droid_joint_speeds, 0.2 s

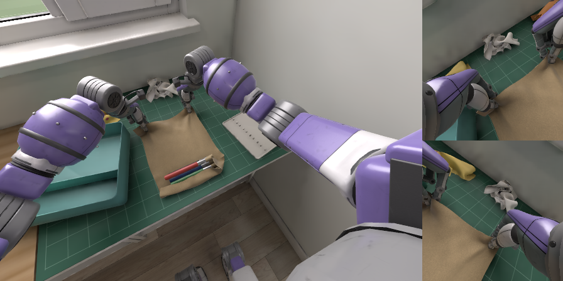R joints 73 20 -37 70 39 -78 15, 612 -127 29, -26 4 -96, 94 22 -25, 0, tips 12 44 125, 17 53 126, 6 45 64, -10 43 56. L joints 79 20 -58 78 41 -76 48, 588 49 29, -25 -13 -96, -97 2 25, 0, tips 15 -42 125, 25 -47 125, 7 -48 126, -10 -43 56. Torso joints 429. Base. Head -23 56. Camera 152 -28 498, 51 -22 -83, -40 -92 0

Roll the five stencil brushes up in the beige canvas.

[-0.03, 0.00, 0.02, 0.01, -0.05, 0.18, -0.02, 0.99, 0.000, 0.000, 0.000, 0.000, 0.000, 0.000, 0.000, 0.000, 0.000, 0.000, 0.000, 0.000, -0.03, 0.02, 0.00, 0.02, -0.12, 0.15, 0.02, 1.00, 0.000, 0.000, 0.000, 0.000, 0.000, 0.000, 0.000, 0.000, 0.000, 0.000, 0.000, 0.000, 0.000, 0.000, 0.000, 0.00, 0.00, 0.00]
